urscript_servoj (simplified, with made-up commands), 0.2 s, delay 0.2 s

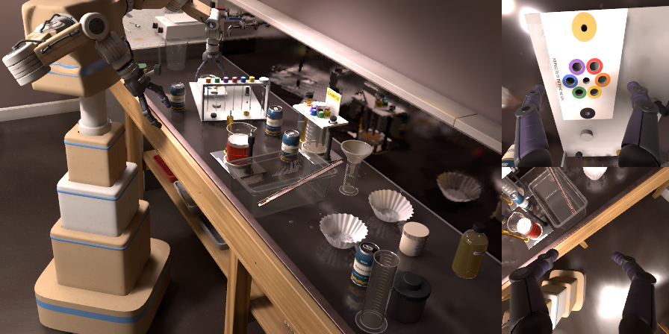R joints 104 80 -73 117 -83 4 -139, 415 -418 371, 54 17 -82, 3 -98 -18, 84, tips 0 -51 146, 0 50 146. L joints 82 64 -126 49 -53 24 -74, 317 648 68, 0 0 -100, 93 38 0, 126, tips 0 75 146, 0 -74 147. Torso joints 631. Base. Camera 871 -1819 1059, -11 86 -50, 98 17 7
right: servoj([1.8077, 1.3972, -1.2705, 2.0446, -1.4563, 0.0621, -2.4253])
right: rq_move(85)
right: set_thumb([0.000, -0.051, 0.146])
right: set_index([0.000, 0.050, 0.146])
left: servoj([1.4348, 1.1119, -2.1918, 0.8524, -0.9256, 0.4134, -1.2831])
left: rq_move(0)
left: set_thumb([0.000, 0.075, 0.146])
left: set_index([0.000, -0.074, 0.147])
set_torso([0.631])
set_base([0.000, 0.000, 0.0000])

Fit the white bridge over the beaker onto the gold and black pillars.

right: rq_move(84)
left: servoj([1.4147, 1.1003, -2.1895, 0.8374, -0.9109, 0.4218, -1.2768])
left: set_index([0.000, -0.074, 0.146])
set_base([0.000, 0.000, -0.0002])
